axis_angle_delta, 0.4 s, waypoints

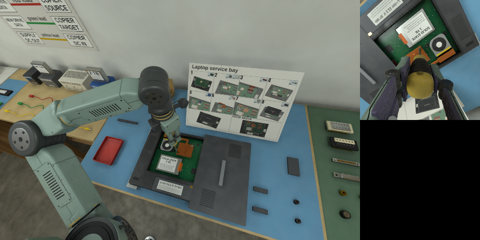R 572 -63 1059, 0 1 -100, 58 82 1, 31. Base. Camera 342 -226 1562, 50 25 -83, 28 -95 -12

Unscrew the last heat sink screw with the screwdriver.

position: -0.1 -0.3 -0.3; rotation: -0.02 -0.01 1.00 54.3; gripper: 0.0
